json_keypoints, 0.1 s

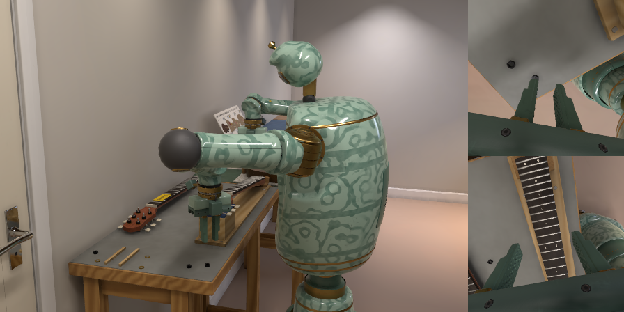R 339 -470 163, 0 0 -100, -100 1 0, 70. L 310 185 78, 1 -1 -100, -72 -69 0, 23. Base. Camera -90 1447 606, 25 -94 -22, -97 -26 1
{"right": {"points": [339.0, -469.4, 282.7, 383.6, -470.1, 162.7, 294.1, -469.0, 162.8]}, "left": {"points": [309.3, 185.9, 197.9, 295.0, 170.5, 77.8, 326.0, 200.1, 78.0]}, "base": [0.0, 0.0, 0.000]}

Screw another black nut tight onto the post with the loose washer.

{"right": {"points": [339.5, -469.5, 282.4, 384.0, -470.3, 162.3, 294.4, -469.1, 162.5]}, "left": {"points": [306.6, 211.7, 169.5, 295.7, 193.7, 49.5, 319.9, 229.1, 49.6]}, "base": [0.0, 0.1, 0.000]}
